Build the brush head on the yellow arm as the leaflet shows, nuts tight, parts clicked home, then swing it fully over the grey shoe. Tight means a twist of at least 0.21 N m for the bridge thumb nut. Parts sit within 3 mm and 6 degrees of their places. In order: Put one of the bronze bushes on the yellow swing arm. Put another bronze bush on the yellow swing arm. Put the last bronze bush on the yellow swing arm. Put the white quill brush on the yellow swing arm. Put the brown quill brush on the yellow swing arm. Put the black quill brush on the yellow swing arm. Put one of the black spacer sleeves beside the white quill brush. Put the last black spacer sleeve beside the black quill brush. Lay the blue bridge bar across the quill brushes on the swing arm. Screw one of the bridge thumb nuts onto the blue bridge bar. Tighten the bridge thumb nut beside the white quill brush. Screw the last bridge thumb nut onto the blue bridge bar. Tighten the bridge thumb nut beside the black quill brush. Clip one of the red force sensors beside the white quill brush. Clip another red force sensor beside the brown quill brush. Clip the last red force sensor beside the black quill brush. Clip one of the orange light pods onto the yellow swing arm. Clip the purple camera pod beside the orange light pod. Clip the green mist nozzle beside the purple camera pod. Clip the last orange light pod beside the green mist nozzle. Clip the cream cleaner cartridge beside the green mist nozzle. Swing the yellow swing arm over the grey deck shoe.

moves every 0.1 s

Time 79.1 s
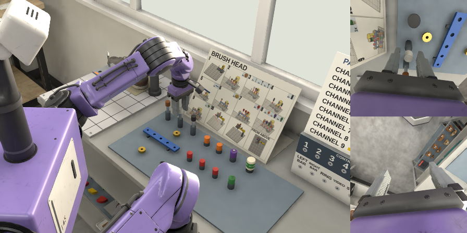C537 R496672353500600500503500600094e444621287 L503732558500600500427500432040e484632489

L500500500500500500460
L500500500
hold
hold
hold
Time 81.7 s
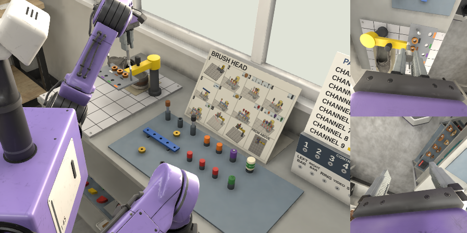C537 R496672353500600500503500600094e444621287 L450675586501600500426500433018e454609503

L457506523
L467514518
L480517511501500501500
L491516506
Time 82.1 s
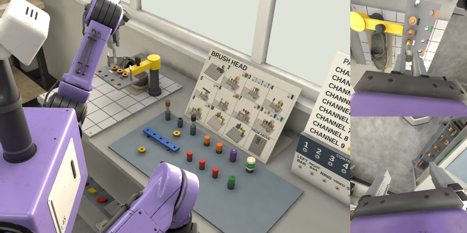C537 R496672353500600500503500600094e444621287 L437678593500600500426500433018e448611511

L497510502
hold
hold
hold
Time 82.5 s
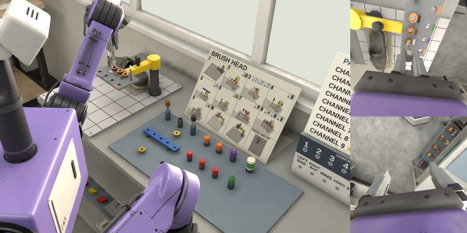C537 R496672353500600500503500600094e444621287 L436681594500600500426500433018e448612511

hold
hold
L500502499
L500504499
L500506499
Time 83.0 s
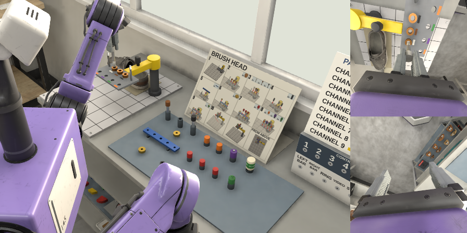C537 R496672353500600500503500600094e444621287 L436682593500600500426500433018e448612511

L500506500
L500506500
L500507500
L500507500
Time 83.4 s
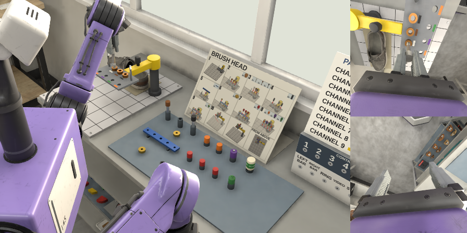C537 R496672353500600500503500600094e444621287 L436684593500600500426500433018e448613512

L500507500
L500506500
L500506500
L500507500
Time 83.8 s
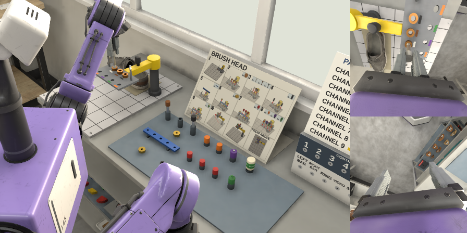C537 R496672353500600500503500600094e444621287 L436687594500600500426500433018e449614512

L500507500
L500507500
L500506500
L500507499
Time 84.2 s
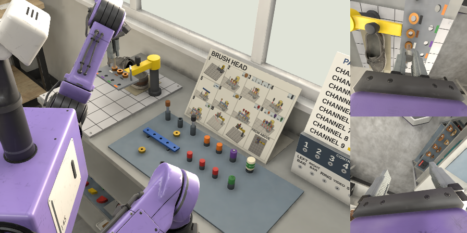C537 R496672353500600500503500600094e444621287 L436689594500600500426500433018e449614513

L500507499
L500507500
L500507500
L499507500
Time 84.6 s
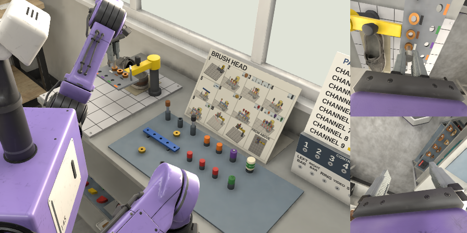C537 R496672353500600500503500600094e444621287 L436692594500600500426500433018e449615513

L499507500
L500506500e504504502
L500506500
L500506500
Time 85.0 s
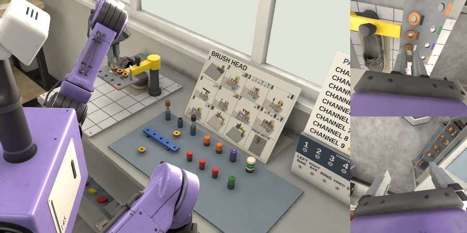C537 R496672353500600500503500600094e444621287 L436694594500600500426500433018e450616514

L500507500
L500507500
L500507500
L500507500
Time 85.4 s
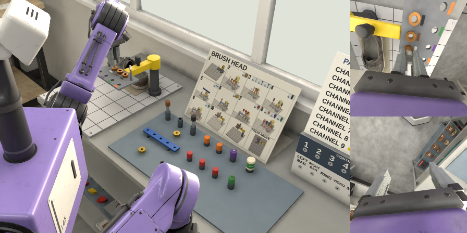C537 R496672353500600500503500600094e444621287 L436697594500600500426500433018e451617514

L500507500
L500507499
L500506499
L500506499
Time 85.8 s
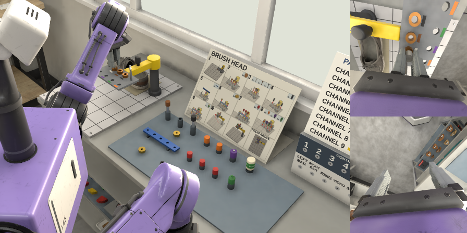C537 R496672353500600500503500600094e444621287 L436699593500600500426500433018e451618515

L500506500
L500506500
L500504500
hold
hold
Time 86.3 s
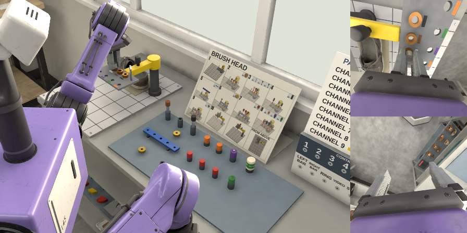C537 R496672353500600500503500600094e444621287 L436701594500600500426500433018e451618515

L500501500500500500513
hold
hold
L500493500
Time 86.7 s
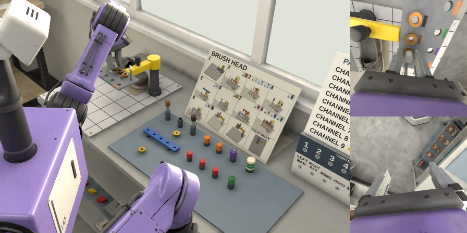C537 R496672353500600500503500600094e444621287 L436701594500600500426500433031e451618515

L500484500500500500509
L505472498
L513463495
L527461490
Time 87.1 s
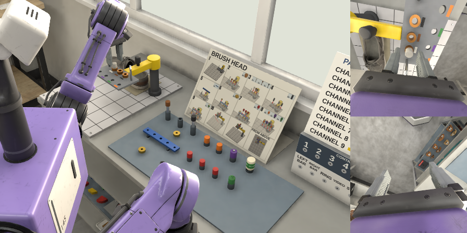C537 R496672353500600500503500600094e444621287 L438693593500600500426500433040e451615513

L540465485
L550477482e520492477
L555489480e523497478
L555507481e524502482
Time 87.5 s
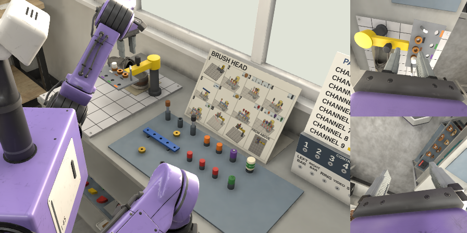C537 R496672353500600500503500600094e444621287 L451684588500600501426500433040e457612505

L552522482e523507487
L544536484e523512492
L538545486e522516496
L533550488500499499500e520518499
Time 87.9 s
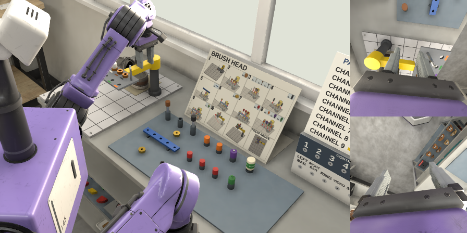C537 R496672353500600500503500600094e444621287 L470694582499600500426500433040e465615501

L530552489e518520502
L525549491e516520503
L522543492e514519503
L517533494
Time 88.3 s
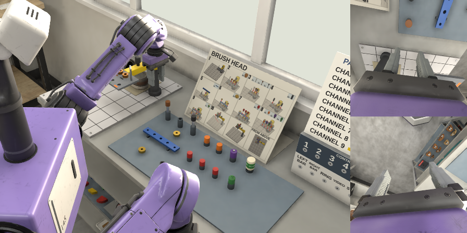C537 R496672353500600500503500600094e444621287 L480712578500600500427500432040e471623502

L513524495
L508514497
hold
hold
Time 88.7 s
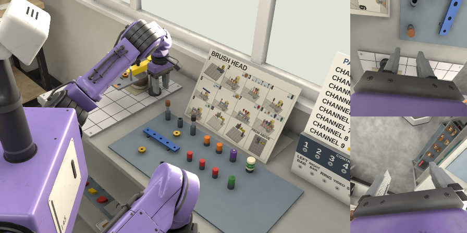C537 R496672353500600500503500600094e444621287 L484718577500600500426500432040e473626502

hold
L506507493
L513514486
L518523481
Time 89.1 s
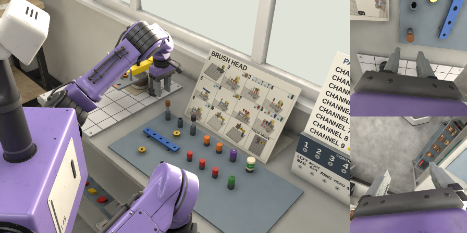C537 R496672353500600500503500600094e444621287 L485721575500600500427500432040e474626501

L519528481
L513527486
L507523493
L502514498
